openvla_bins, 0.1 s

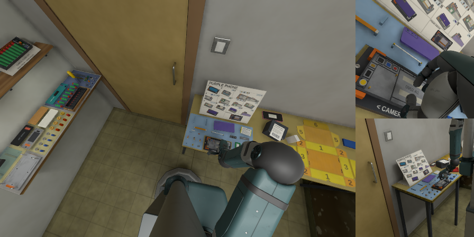R 297 208 859, 0 41 91, 48 -80 35, 9, tips 18 30 107, 18 63 108, 6 44 74. Base. Head 100 66. Camera 908, 0 -41 -91

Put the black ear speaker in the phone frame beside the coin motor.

117 127 129 128 126 123 24 128 128 128 128 128 128 128 128 128 128 128 128 128 128
